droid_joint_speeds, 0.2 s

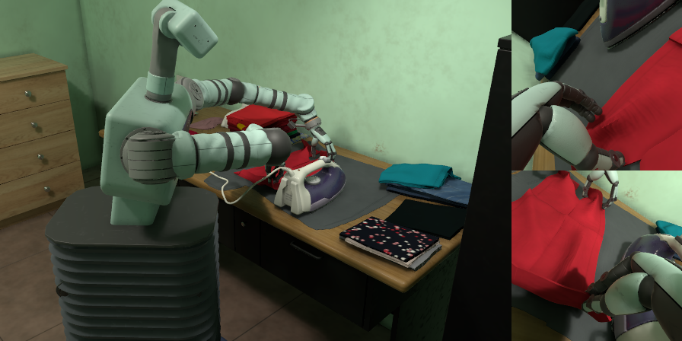R joints 103 -7 -91 78 -147 69 -103, 352 285 53, -16 14 -98, 86 50 -7, 0, tips 12 36 105, 19 44 106, 4 40 105. L joints 45 77 -46 56 144 -64 -52, 540 529 24, -1 -1 -100, -77 63 0, 50, tips 13 -8 104, 18 -71 105, 4 -71 105. Torso joints 182. Camera 331 -1213 788, -2 91 -42, 100 2 -1

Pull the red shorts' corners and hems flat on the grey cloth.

[0.00, 0.00, 0.00, 0.00, 0.00, 0.00, 0.00, 1.00, 0.000, 0.000, 0.000, 0.000, 0.000, 0.000, 0.000, 0.000, 0.000, -0.01, -0.04, 0.01, -0.05, 0.02, -0.03, -0.05, 0.38, 0.000, 0.000, 0.000, 0.000, 0.000, 0.000, 0.000, 0.000, 0.000, 0.000]
